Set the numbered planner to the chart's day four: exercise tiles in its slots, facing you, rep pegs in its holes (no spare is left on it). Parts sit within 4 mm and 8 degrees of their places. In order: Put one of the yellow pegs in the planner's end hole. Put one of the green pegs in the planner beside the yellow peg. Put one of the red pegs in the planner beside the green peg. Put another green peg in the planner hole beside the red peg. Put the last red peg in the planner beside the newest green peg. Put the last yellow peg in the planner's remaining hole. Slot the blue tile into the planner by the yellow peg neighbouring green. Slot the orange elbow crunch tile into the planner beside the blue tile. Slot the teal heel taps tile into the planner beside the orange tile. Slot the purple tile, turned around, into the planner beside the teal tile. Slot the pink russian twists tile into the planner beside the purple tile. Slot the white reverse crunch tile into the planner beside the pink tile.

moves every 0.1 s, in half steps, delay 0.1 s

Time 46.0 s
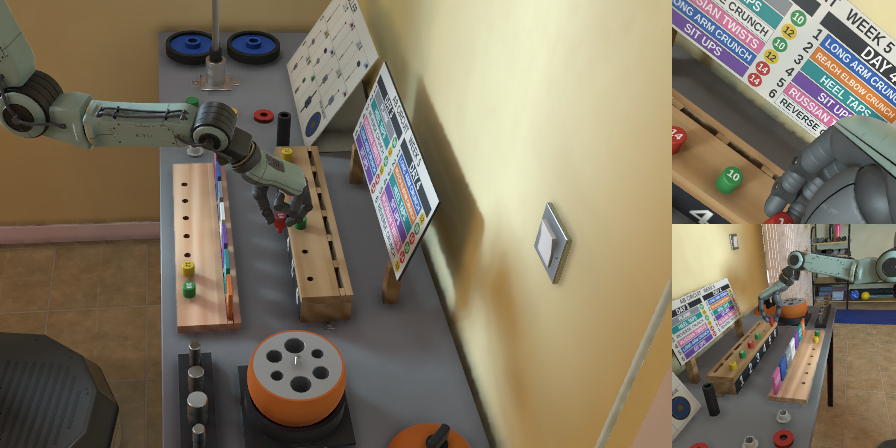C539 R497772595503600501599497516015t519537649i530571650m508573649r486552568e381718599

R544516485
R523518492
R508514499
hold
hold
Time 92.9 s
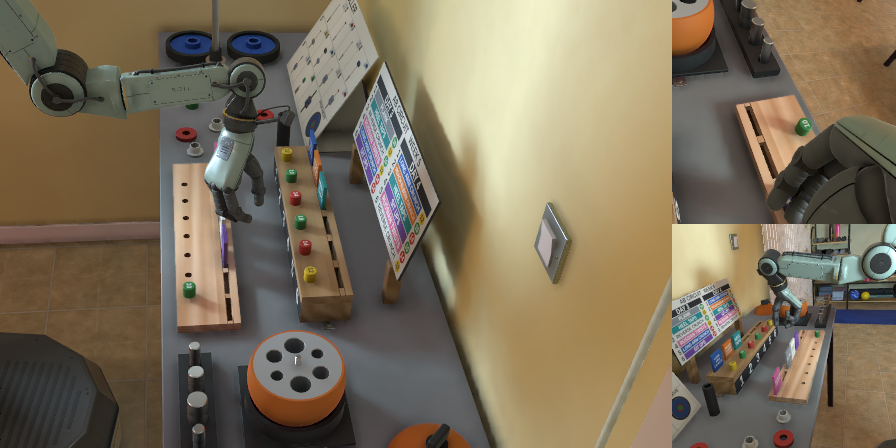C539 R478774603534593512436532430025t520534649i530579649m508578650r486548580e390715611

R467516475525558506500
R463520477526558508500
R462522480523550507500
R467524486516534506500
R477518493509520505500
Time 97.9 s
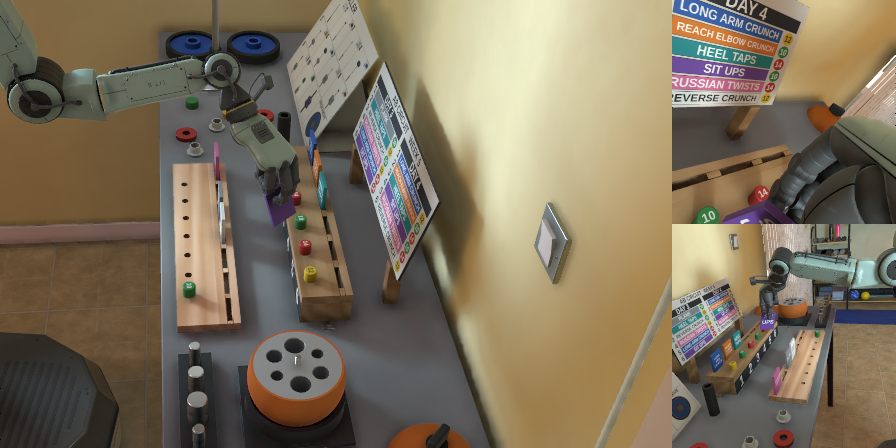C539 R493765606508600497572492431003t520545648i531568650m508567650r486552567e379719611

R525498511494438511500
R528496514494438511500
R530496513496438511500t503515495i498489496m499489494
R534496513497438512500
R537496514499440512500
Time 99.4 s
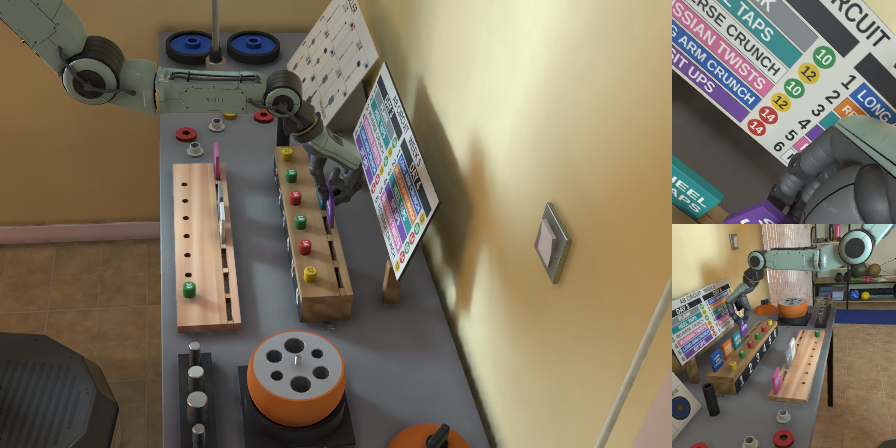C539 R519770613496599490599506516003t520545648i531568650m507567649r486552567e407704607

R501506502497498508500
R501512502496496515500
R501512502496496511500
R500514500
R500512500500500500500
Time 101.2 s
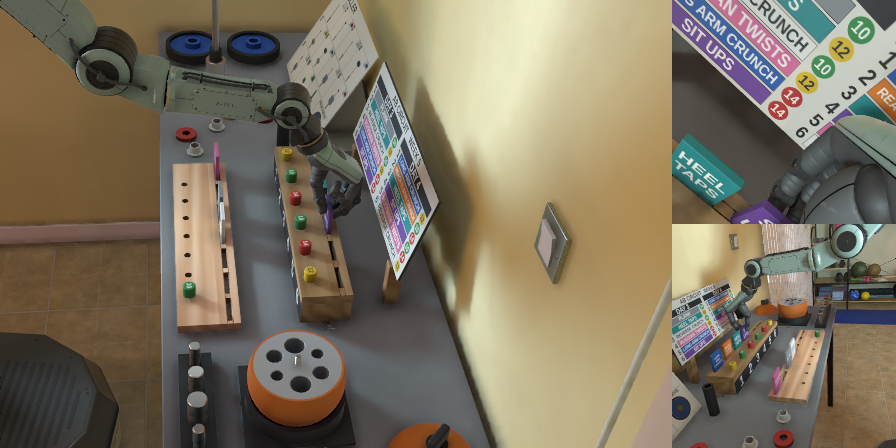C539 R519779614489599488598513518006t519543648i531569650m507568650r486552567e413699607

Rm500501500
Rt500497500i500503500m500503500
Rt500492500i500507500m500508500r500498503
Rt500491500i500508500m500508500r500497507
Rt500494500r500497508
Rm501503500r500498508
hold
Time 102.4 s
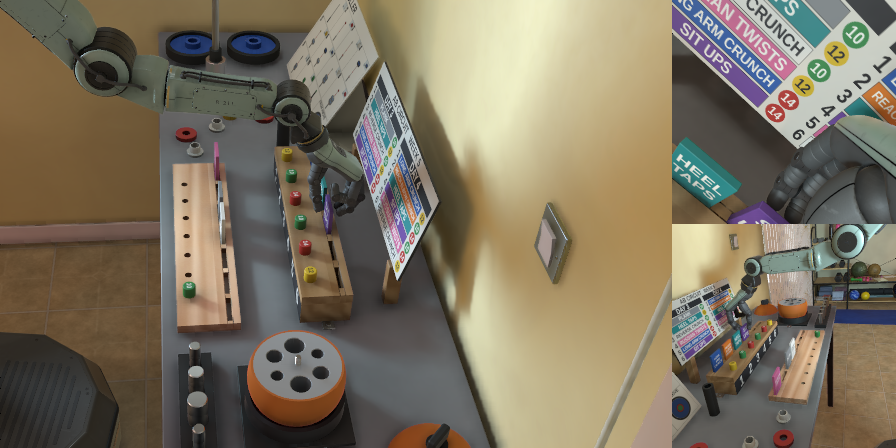C539 R519776614489599488598513518025t519534649i531578650m508578650r486548580e413700607

R475454522
R453464541502500499500
R435482556504502498500
R427498566505502498500
R423510568505500496500
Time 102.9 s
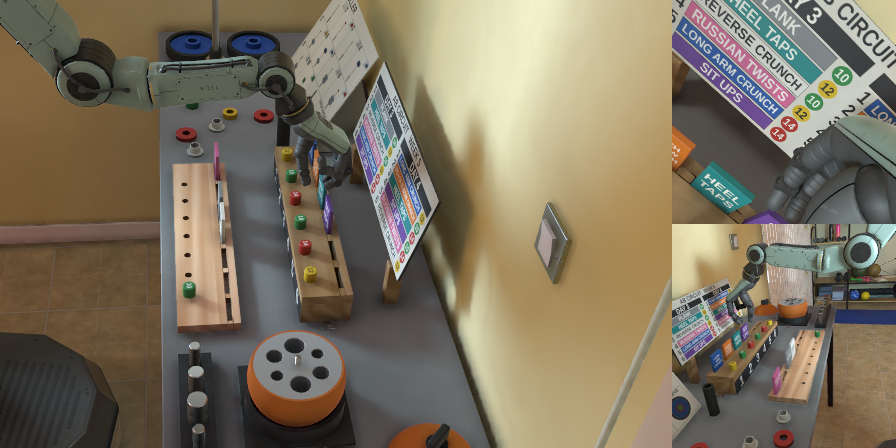C539 R510765621491599489598511517025t519534649i531578650m508578650r486549580e401708610

R423512568505500496500
R423512568505502498500
R423512568505502498500
R423512568505500498500
R423510568505500498500
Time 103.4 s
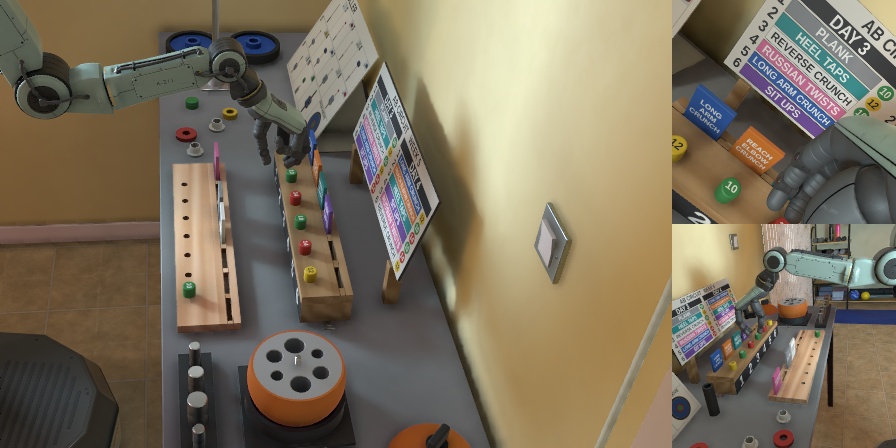C539 R489768640495600494598506516025t519534649i531578650m508578650r486549580e380719613

R425510567505500496500
R425510567505500496500
R424512565505502498500
R426518564505502498500
R438530557
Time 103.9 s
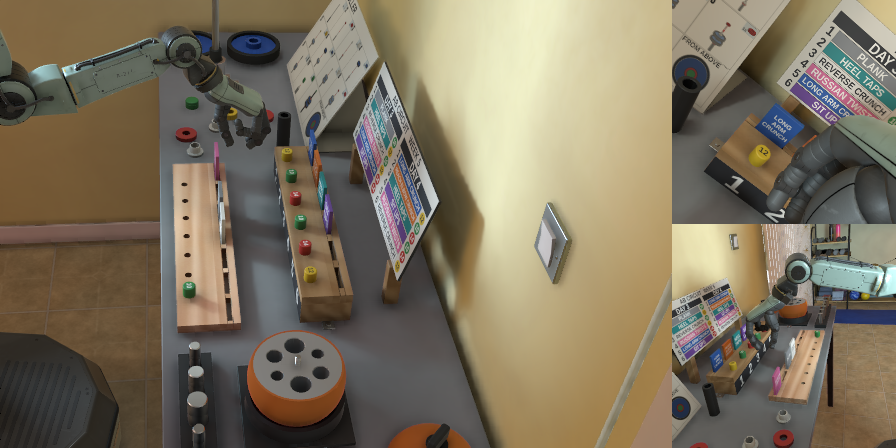C539 R467771659499600498599501516025t519534649i531578650m508578650r486549580e362724613

R450540544
R468540527
R488534512
R497520503
hold
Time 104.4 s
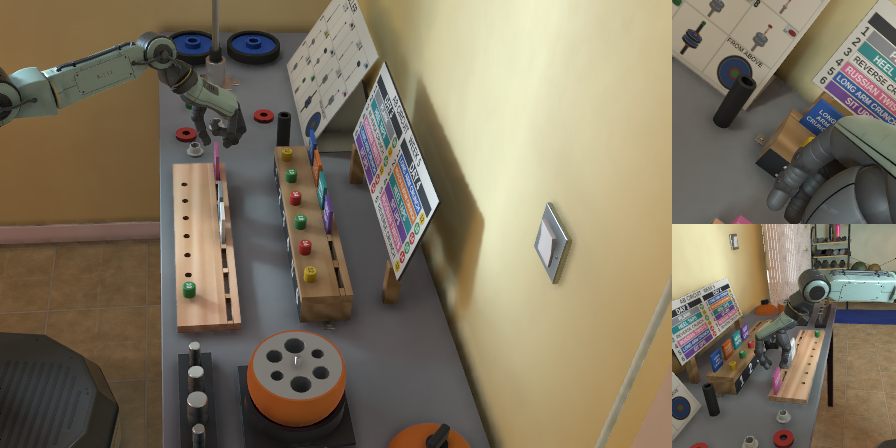C539 R456780670500600499599500515025t519534649i531578650m508578650r486549580e356725612

hold
hold
hold
R500512500t500503500i500498500m500498500
R500526500t500506500i500495500m500495500
R500532500t500506500i500495500
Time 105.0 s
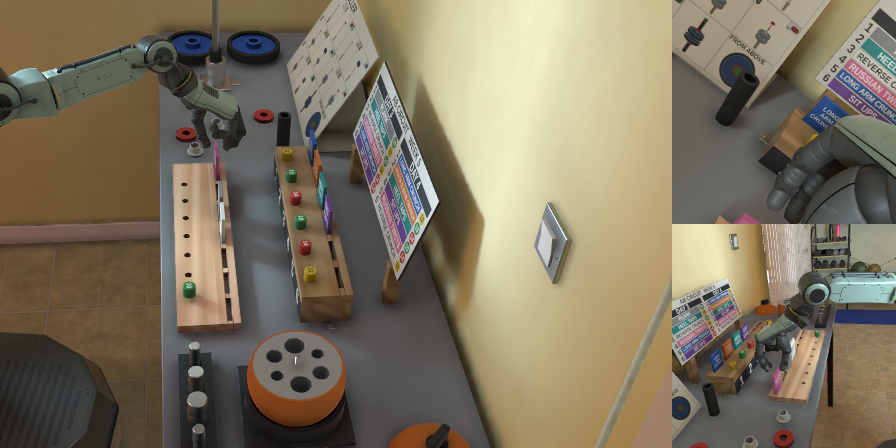C539 R456782670500600500599500515024t519535649i531578650m508578650r486549580e356725612

R500532500t500506500i500495500m500495500
R500524500t500505500i500495500m500495500
R500514500t500505500i500495500m500495500
Rt500505500i500494500m500495500
Rt500506500i500494500m500495500
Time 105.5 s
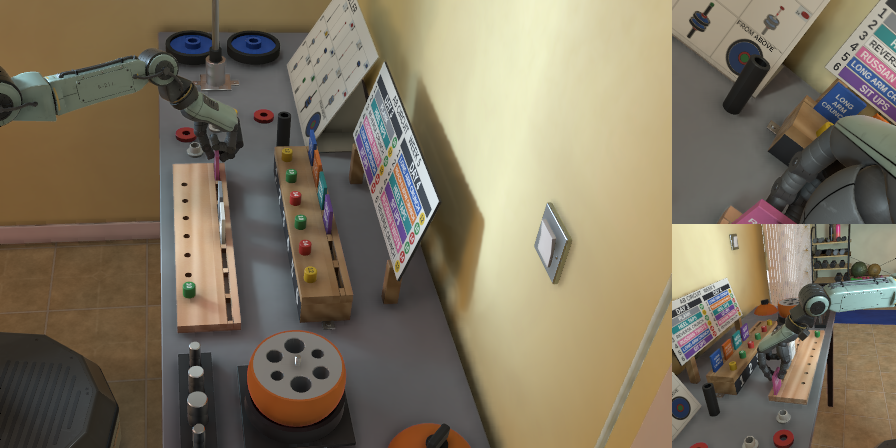C539 R456789670500600500599500516007t520543649i531570650m508570650r486549580e356724612

Rt500504498i500498499m500498499
Rt501512495i499496497m499496497r500500497
Rt502519492i498493496m499493495r500500496
Rt502520493i498491497m499492496
Rr500500497
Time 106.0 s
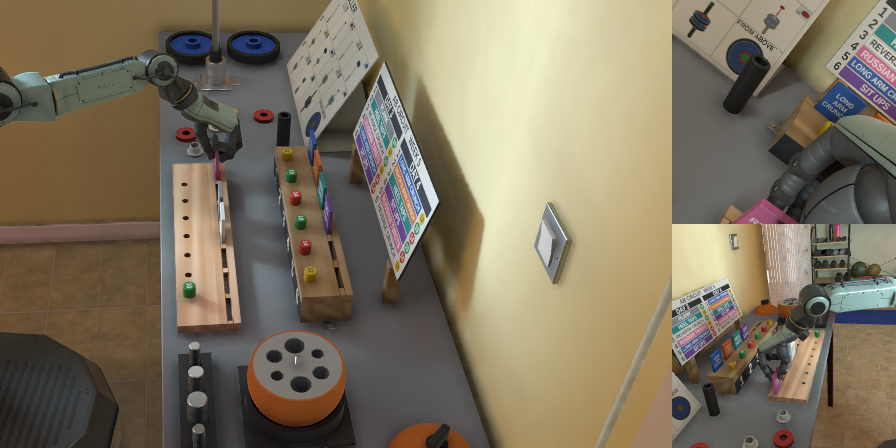C539 R456789670500600500599500515003t519546648i531568650m508568649r486549577e356724612

R500498500t502518494r500500497
R500488500r500500497
R500476500r500501497
R503460501r500501497
R510444502
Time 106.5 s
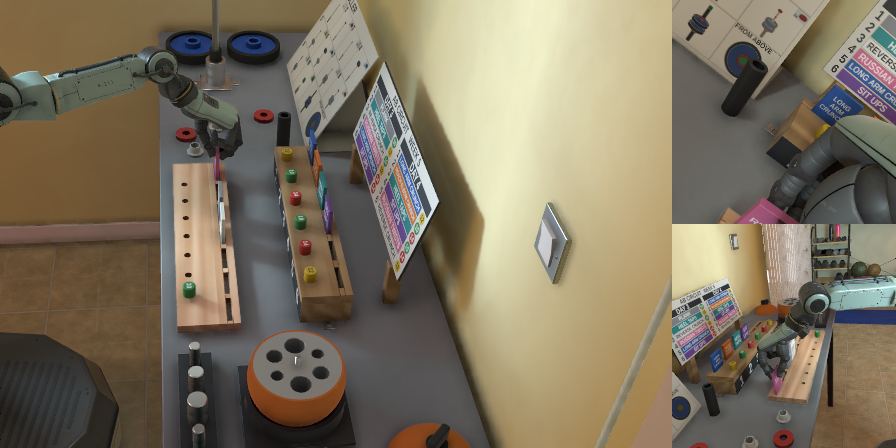C539 R456787670500600500599500515003t519546648i531568650m508568649r486549573e356725612

R528428503r500501497
R545420497
R557428475
R561446446i498490496r500501498
R560470423
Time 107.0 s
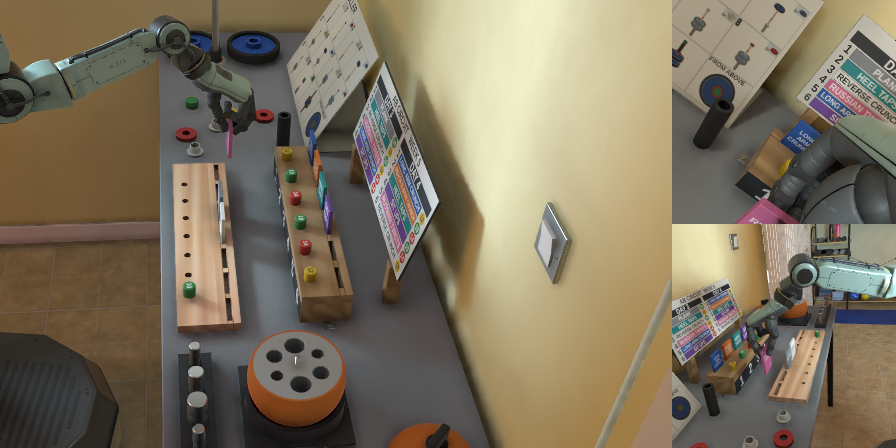C539 R465768668500600500599500516003t519546648i531568650m508568649r486550569e362723615

R554486410
R550496405
R550498405
R550500405
R550502405
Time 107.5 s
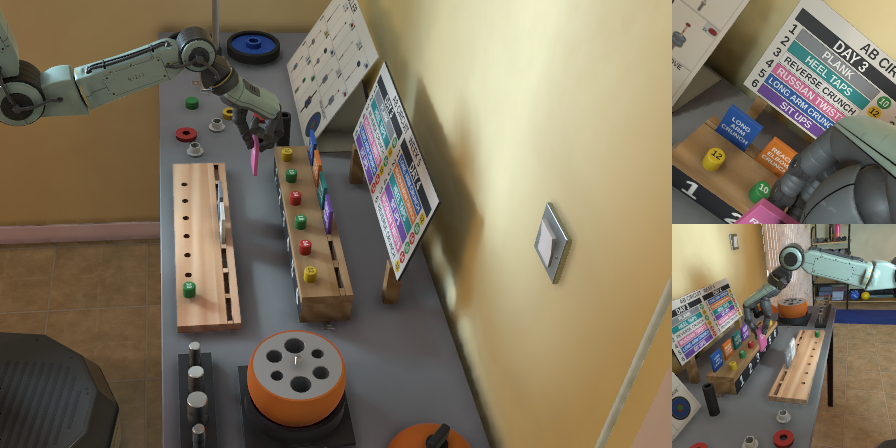C539 R480764644500600500599500516003t519546648i530567650m508568649r486551567e370722611

R550500405
R550500405
R550498405
R550500405
R551500405
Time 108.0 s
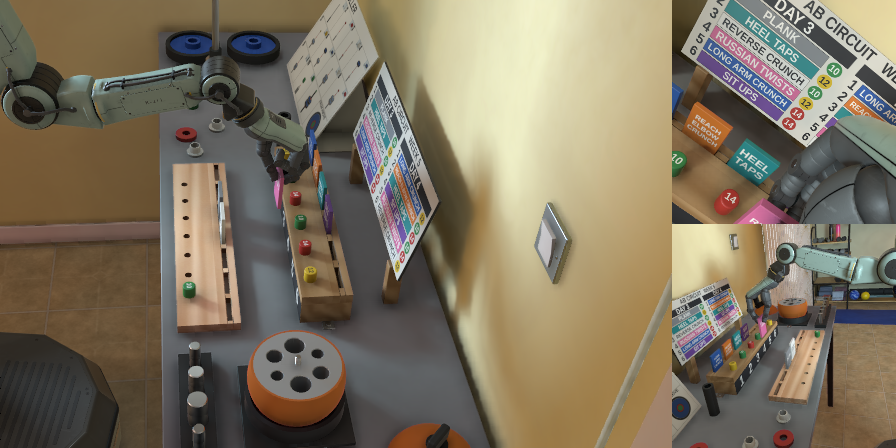C539 R494764617500600500599500516003t519546648i530567650m508568649r486551567e380719605

R553498408
R565498420
R574500436
R575508466
R571518497
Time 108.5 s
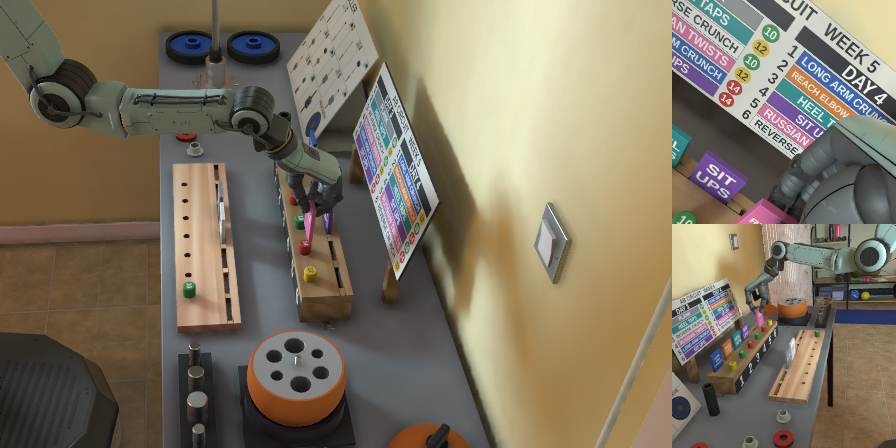C539 R511764594499600500599501516003t519546648i530567650m508568649r486551567e398710597

R550526508499500498500
R523528507
R504520505
hold
hold
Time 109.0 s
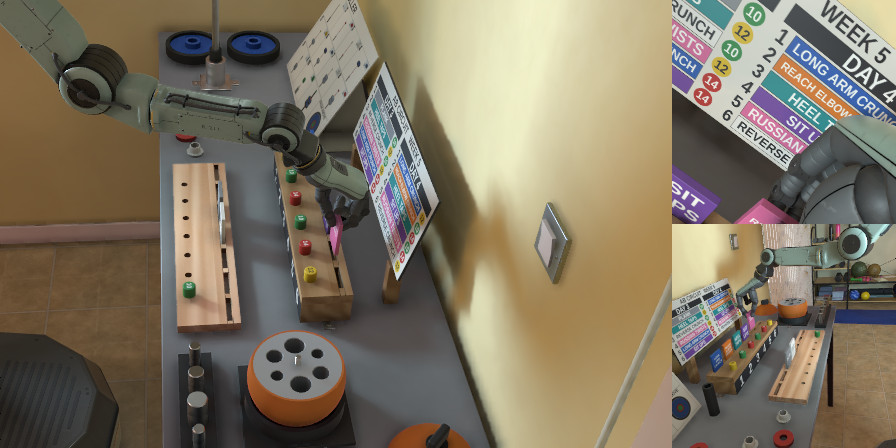C539 R523770593500600500599500516003t519546648i530567650m508568649r486551567e409702595

hold
hold
R501500502
hold
R501500502
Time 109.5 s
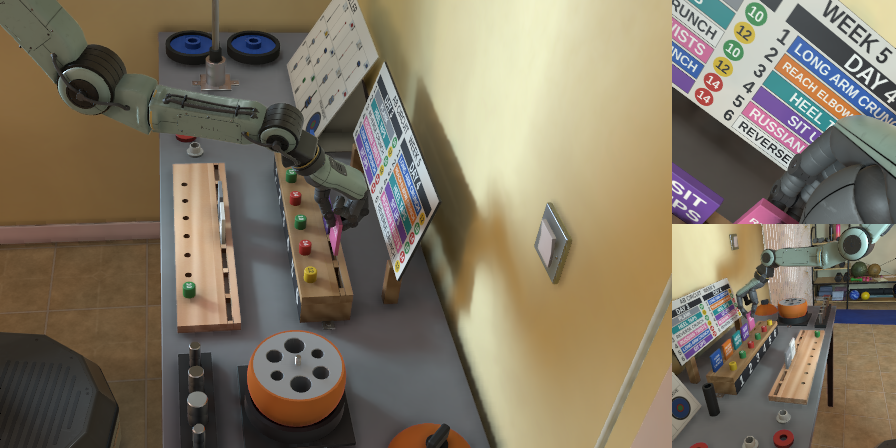C539 R523770594500600500599500516003t519546648i530567650m508568649r486551567e409702596

hold
hold
hold
R496504500501502497500
R493508499501504493500
R493510499
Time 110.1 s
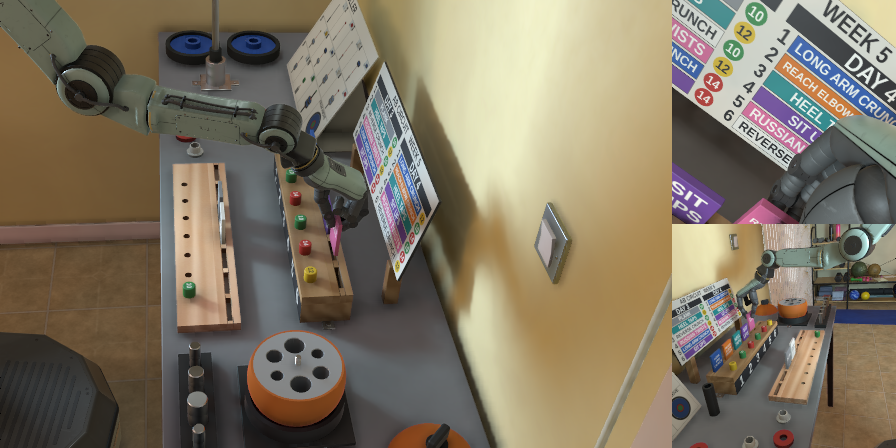C539 R522771594501600500599498515003t519546648i530567650m508568649r486551567e408703596

R498510501
R500514500
R500516500
R500516500
R500518500
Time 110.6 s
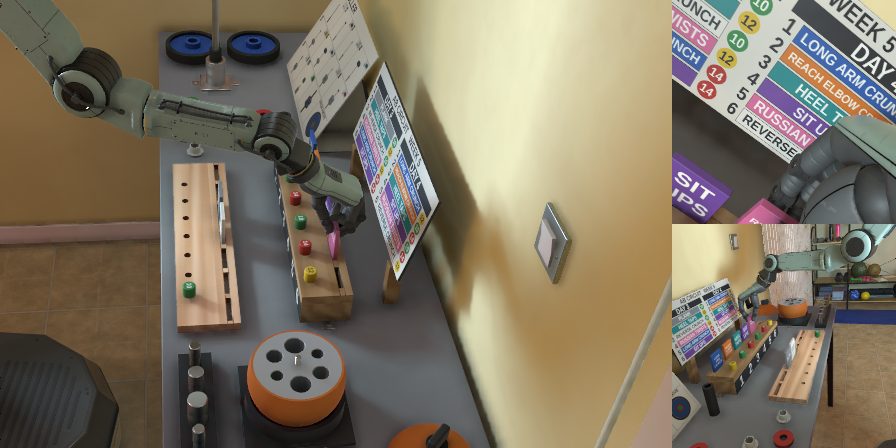C539 R522775594503600500599497514003t519546648i530567650m508568649r486551567e407704596

R500516500
R500514500
hold
hold
hold
